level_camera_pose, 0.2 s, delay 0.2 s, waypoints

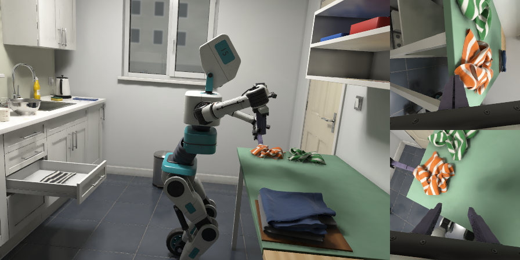R 414 340 1787, 20 93 32, 19 29 -94, 69. L 519 543 2169, 6 57 -82, 4 -82 -57, 2. Base. Camera 1353, 1 20 98, 100 -7 0
R603585697520593532519529406069 L630636792506557418504418443002 B500500500

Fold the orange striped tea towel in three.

R604584694516592535511534407064 L630632791506557418504418443000
